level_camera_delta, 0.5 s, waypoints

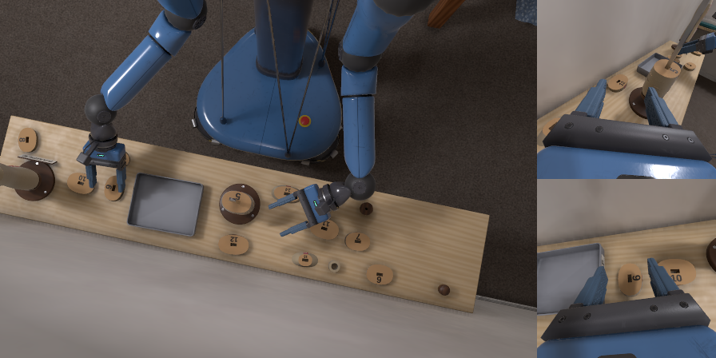R -434 1316 101, -12 64 -76, -99 0 15, 68. L 30 1264 6, -88 31 -37, -39 0 92, 65. Base. Camera 1389, 0 100 9, 100 0 0

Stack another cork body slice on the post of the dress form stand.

R499552492 L500500500 B500500500
